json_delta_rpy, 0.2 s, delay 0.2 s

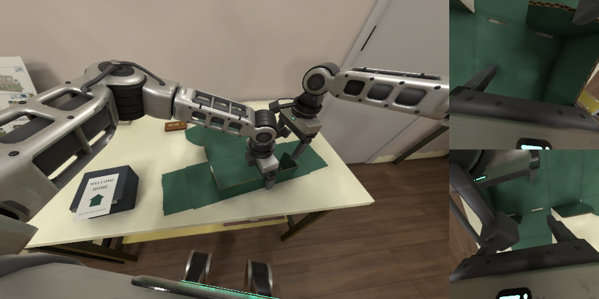R 471 -138 87, -6 9 -99, 90 44 -2, 90. L 409 -68 15, 10 -15 -98, -90 -44 -2, 110. Base. Head 8 49. Camera 114 12 442, 66 9 -75, 14 -99 0

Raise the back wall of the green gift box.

{"right": {"position": {"x": 40.3, "y": 19.4, "z": 5.2}}}
